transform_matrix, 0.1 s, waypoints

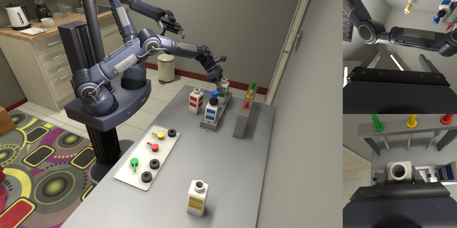R 592 248 138, 66 0 -75, 1 -100 0, 58. L 293 208 405, 57 -82 -7, 74 55 -38, 110. Base. Camera 766 -763 722, -35 71 -62, 90 44 0
right matrix: 0.755 0.009 0.656 0.592 0.008 -1.000 0.004 0.248 0.656 0.003 -0.755 0.138; gripper: 0.058
left matrix: -0.349 0.742 0.572 0.293 -0.166 0.552 -0.817 0.208 -0.922 -0.380 -0.070 0.405; gripper: 0.110
base: 0.000 0.000 0.000

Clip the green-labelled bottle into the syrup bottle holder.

right matrix: 0.752 0.008 0.660 0.593 0.005 -1.000 0.007 0.248 0.660 -0.002 -0.752 0.136; gripper: 0.048
left matrix: -0.348 0.743 0.572 0.293 -0.165 0.552 -0.817 0.207 -0.923 -0.379 -0.070 0.405
base: 0.000 0.000 -0.001
